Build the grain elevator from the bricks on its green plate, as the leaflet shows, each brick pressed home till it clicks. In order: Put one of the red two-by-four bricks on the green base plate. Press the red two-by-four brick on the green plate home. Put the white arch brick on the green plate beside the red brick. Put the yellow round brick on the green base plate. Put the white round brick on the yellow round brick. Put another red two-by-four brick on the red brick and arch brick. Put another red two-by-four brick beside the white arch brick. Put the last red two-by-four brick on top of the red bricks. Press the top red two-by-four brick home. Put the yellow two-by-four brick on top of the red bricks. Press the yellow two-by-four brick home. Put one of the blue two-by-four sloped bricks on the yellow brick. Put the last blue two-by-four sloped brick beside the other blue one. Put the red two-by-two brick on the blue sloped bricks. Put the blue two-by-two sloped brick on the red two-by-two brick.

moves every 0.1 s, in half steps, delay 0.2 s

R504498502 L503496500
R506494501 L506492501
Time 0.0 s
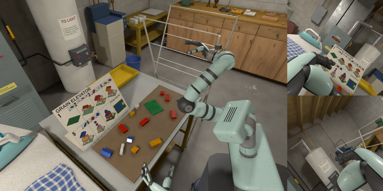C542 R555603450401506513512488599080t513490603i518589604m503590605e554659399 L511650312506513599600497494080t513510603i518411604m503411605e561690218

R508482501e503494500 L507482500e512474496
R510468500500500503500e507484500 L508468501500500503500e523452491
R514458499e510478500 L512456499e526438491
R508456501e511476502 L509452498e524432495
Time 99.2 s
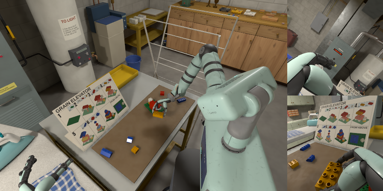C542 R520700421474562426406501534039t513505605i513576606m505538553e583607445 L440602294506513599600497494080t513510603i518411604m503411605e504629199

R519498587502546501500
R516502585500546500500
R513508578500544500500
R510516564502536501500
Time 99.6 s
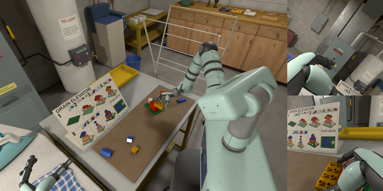C542 R524699440451563439422500563039t513505605i513576606m505538553e581604444 L440602294506513599600498494080t513510603i518411604m503411605e504629199

R508522549500530500500
R504520529500520500500
R501514510502510501500
R499506502
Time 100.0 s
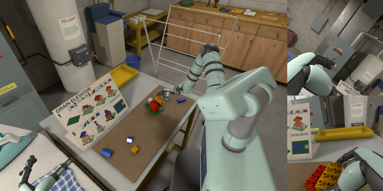C542 R525702455436562454442501582039t513505605i513576606m505538553e585608445 L440602294506513599600497494080t513510603i518411604m503411605e504629199

hold
R501498498
hold
hold
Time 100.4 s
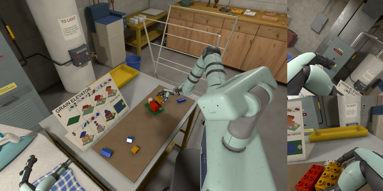C542 R525705457434562458446500584039t513505605i513576606m505538553e588611446 L440602294506513599600497494080t513510603i518411604m503411605e504629199

R496498492
R488502485500498500500
R490502486
R492502490500498500500
R494502494
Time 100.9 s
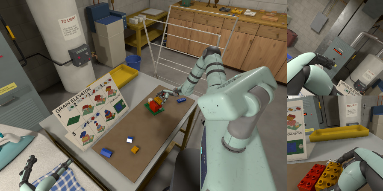C542 R523706455435562457445500584039t513505605i513576606m505538553e589612447 L440602294506513599600497494080t513510603i518411604m503411605e504629199

R499502497
R501504498
R501506498
R501506498
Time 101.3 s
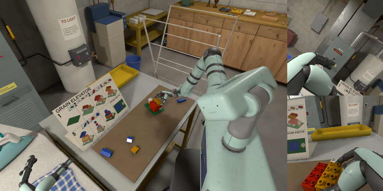C542 R522707454435562457445500583039t513505605i513576606m505538553e591614447 L440602294506513599600497494080t513510603i518411604m503411605e504629199

R503506499
Rt498515499m500500499
hold
hold
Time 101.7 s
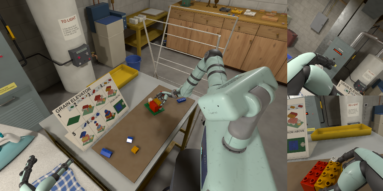C542 R522708454435562457445500583039t515505605i513576606m505538553e592617447 L440602294506513599600498494080t513510603i518411604m503411605e504629199

R501502498
hold
R501500498500498500500
R502498497
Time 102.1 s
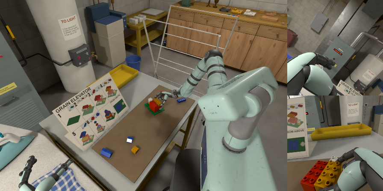C542 R522708454435562457445500583039t515505605i514576606m505538553e592617447 L440602294506513599600497494080t513510603i518411604m503411605e503629199

R502498497500498500500
R502500494
hold
R502500497t497514499i501485500
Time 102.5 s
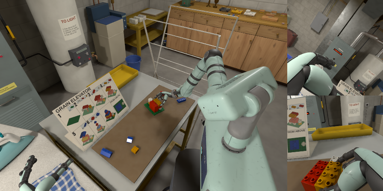C542 R522708454435562456444500583039t514505605i513576606m505538553e592616447 L440602294506513599600497494080t513510603i518411604m503411605e503629199

R502502497
R501502498
hold
hold
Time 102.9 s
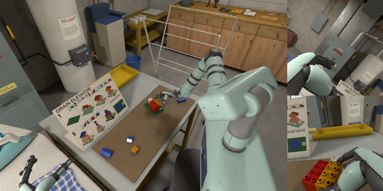C542 R522708454435562456444500583038t514506605i513577605m505538553e592617447 L440602294506513599600498494080t513510603i518411604m503411605e504629199

R501500498t498507500i500492501
R501498498t500501500i500499500
R501496498t500499500i500501500
R500494500t500498500i500501500
R500486500t500498500i500502500
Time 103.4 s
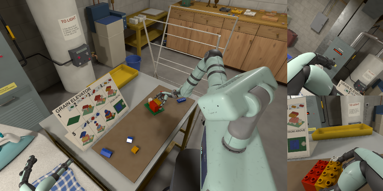C542 R522708454435562456444500583040t514505605i513578605m505538553e592617447 L440602294506513599600497494080t513510603i518411604m503411605e503629199

R501480498t500498500i500503500
R504474498t500494500i500504500m500499503
R504470498i500502500m500499506
R508474488t499496500m500499507
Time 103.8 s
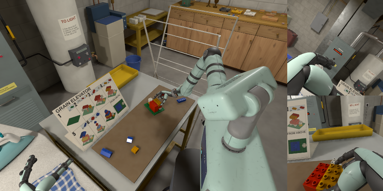C542 R521705454435562456444500583044t514502605i513580605m505538553e590614447 L440602294506513599600497494080t513510603i518411604m503411605e504629199

R514482478m500499506
R523490469m500500504
R528496466
R522502471m500501502
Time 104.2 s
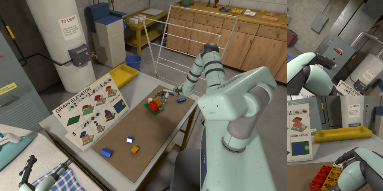C542 R524701451436563456444500583049t513497605i513582605m505536560e584607445 L440602294506513599600497494080t513510603i518411604m503411605e504629199

R514508483
R507514493
R502520497
R500524500
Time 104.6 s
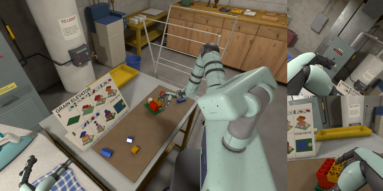C542 R528703446435562456444500583049t513497605i513582605m505537562e584606445 L440602294506513599600497494080t513510603i518411604m503411605e504629199

R503528499i499500500
R501532498
R497534501i493497500
R493532503i490495500
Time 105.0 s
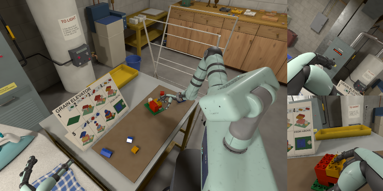C542 R528707446434562457444497583051t513497605i520585605m505537562e590613447 L441602293506513599600498494080t513510603i518411604m503411605e503629199

R491528503i487493500
Ri484491501
Ri482490501
R489522502491498489500i481489501
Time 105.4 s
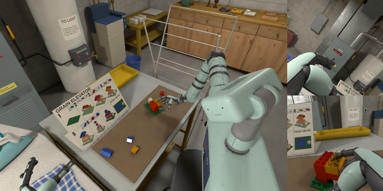C542 R529709445432561459445494583052t513497605i525587604m505537562e594618447 L442602292506513599600498494080t513510603i518411604m503411605e503629199

Ri480488501
Ri479487501
R492522502i478486500
R494524501i477485500
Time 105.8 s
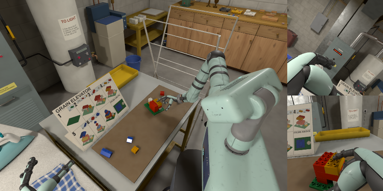C542 R529709446431561460445493583051t513497605i525585605m505537562e594618447 L441602293506513599600498494080t513510603i518411604m503411605e503629199

R496524499i476484499
R498522499i475482499
hold
Ri476480500
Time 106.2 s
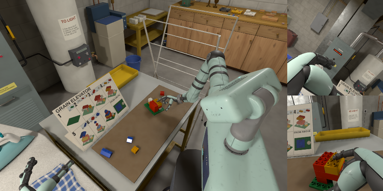C542 R529709445431560460445493583051t513497605i525586605m505537562e594618447 L441602293506513599600498494080t513510603i518411604m503411605e503629199

Ri476479500
Ri477478500
Ri477477500
R497516501492500490500i477476500
R498506499494500494500i478475500
R501494498496500495500i479474500
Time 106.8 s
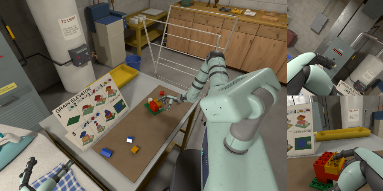C542 R529709445432561459444493583051t513497605i525586605m505537562e594618447 L441602293506513599600498494080t513510603i518411604m503411605e503629199

R504482501497500498500
R508468498i487477499
R513456499e435434483
R511438502i494498499e421424471
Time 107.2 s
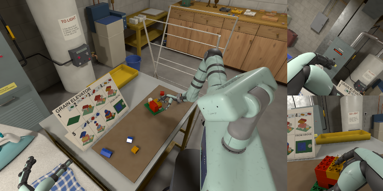C542 R528706446430560461445490583048t513497605i510579606m505537562e591615447 L440602293506513599600497494080t513510603i518411604m503411605e503629199

R509432501i498514499
R504440501i500517499
R499454497i501513499
R496476495i503507499
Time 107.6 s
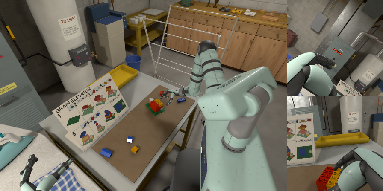C542 R530694446431560460445493583042t513497605i511568607m505537562e576599441 L441602294506514599600498494080t513510603i518411604m503411605e503629199

R493496496
hold
hold
hold
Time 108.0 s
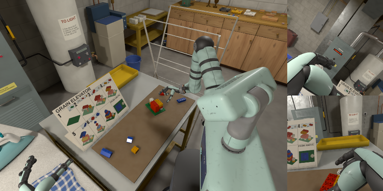C542 R529688445431560459445493583049t513497605i512581605m505537562e572594437 L440602294506513599600497494080t513510603i518411604m503411605e504629199

hold
hold
hold
R504498498
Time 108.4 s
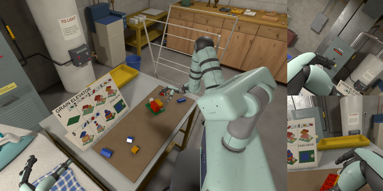C542 R529689446431560459445493583049t513497605i513581605m505537562e572594438 L440602294506513599600497494080t513510603i518411604m503411605e504629199

hold
hold
hold
R506498509498496499500t500497500i500504500
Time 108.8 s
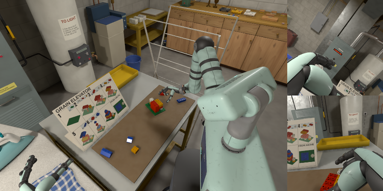C542 R529689445431560459445493583049t513497605i513581605m505537562e572594438 L440602294506513599600498494080t513510603i518411604m503411605e504629199

R511498524493492496500
R517500547487486491500t500497500
R524502569481480489500e496516509
R528502584474478488500e507534522
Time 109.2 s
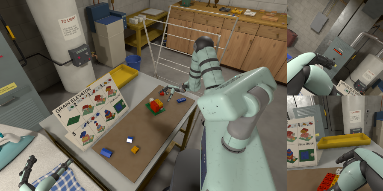C542 R531689449435560454441498581054t513494604i513585605m505537562e572594438 L440602294506513599600497494080t513510603i518411604m503411605e504629199

R531504590470478487500e528550531
R530504585466482489500e558564536
R524502576464486493500e601582536
R526500570463498497500e630600524
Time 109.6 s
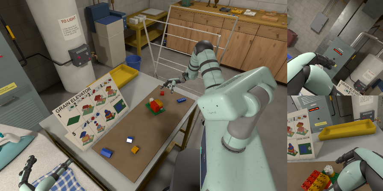C542 R537690467450553431428520567055t513493604i513585605m505537562e574602442 L440602294506513599600497494080t513510603i518411604m503411605e504629199

R529506560461516501500
R527514532463530504500
R521512502473542508500
R517508478486550507500
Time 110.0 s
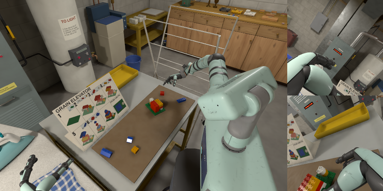C542 R542691481447530420431539561055t513493604i513585605m505537562e598623448 L441602294506514599600498494080t513510603i518411604m503411605e504629199

R518510466495554504500e427428497
R523514462501556498500e417442495
R528512466506556494500e445456492
R531508468510554492500e468466491
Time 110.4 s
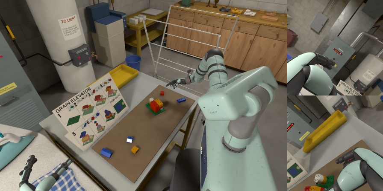C542 R545694477420520444456543579055t513494604i513585605m505537562e593615447 L440602294506513599600497494080t513510603i518411604m503411605e503629199

R532510466511552491500
R531510465512552489500
R531510465513552484500
R531512468512550482500
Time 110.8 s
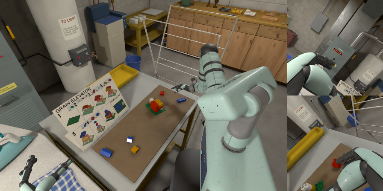C542 R552697471406529483495538593055t513494604i513585605m505537562e583608445 L440602294506513599600498494080t513510603i518411604m503411605e504629199

R533514472512548479500
R534514474510548478500
R536516478510548478500
R535516483508548477500
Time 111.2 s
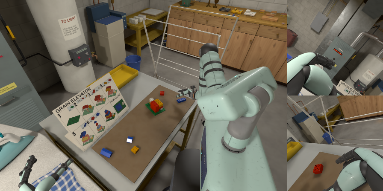C542 R559700466413543523536526589055t513494604i513585605m505537562e583607445 L440602294506513599600497494080t513510603i518411604m503411605e503629199

R534518484505548474500
R531518487505548474500
R529518493502546475500
R524518497499542480500e544558503
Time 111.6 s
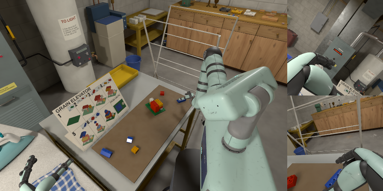C542 R567705463437555554570511570055t513494604i513585605m505537562e590613447 L440602294506513599600497494080t513510603i518411604m503411605e504629199

R517518499499536487500
R511512502498528492500
R502506501498518496500
R500502500500508500500
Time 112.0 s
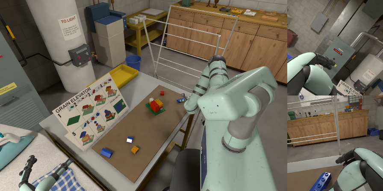C542 R572710463464562569589501546055t513494604i513585605m505537562e600625448 L440602294506513599600497494080t513510603i518411604m503411605e504629199

R500500500500502500500
hold
hold
hold
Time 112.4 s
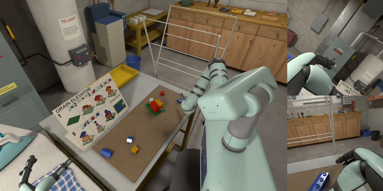C542 R572711463469563571592500540055t513494604i513585605m505537562e601629448 L440602294506513599600497494080t513510603i518411604m503411605e503629199

hold
R498504503
R494512508
R489522517500502500500
R485528526
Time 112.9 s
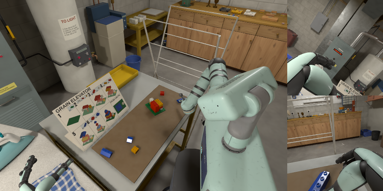C542 R572712464469563571592500540055t513494604i513585605m505537562e601630448 L440602294506513599600497494080t513510603i518411604m503411605e504629199

R485526526
R490520522502500501500t500502500i500497500
R494512516t500505500i500495500
R497506508
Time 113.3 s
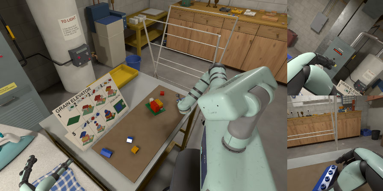C542 R569718469470563571592500539055t513494604i513585605m505537562e603638447 L440602294506513599600497494080t513510603i518411604m503411605e504629199

Rt500504500i500495500
Rt500504500i500495500
Rt500504500i500494500
Rt500504500i500495500
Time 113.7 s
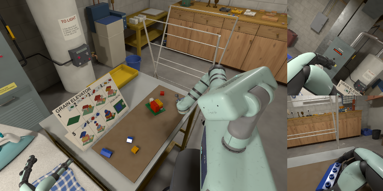C542 R568720471469563572592500539046t513499605i513579605m505537562e604641447 L440602294506513599600497494080t513510603i518411604m503411605e504629199

Rt500504500i500495500
Rt500502500
Rt500508500i500491500m500500498
R501484498t501513500i501486500m500500497
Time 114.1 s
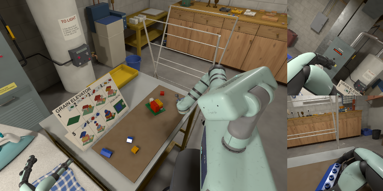C542 R568720471469563572592500539041t513502605i513575605m505537562e604640447 L440602294506513599600497494080t513510603i518411604m503411605e504629199

R499470497t501515500
R485452490500498500500t501516500i501485500m500500497
R468440483500494500500i501485499m500500497
R447444472500492500500
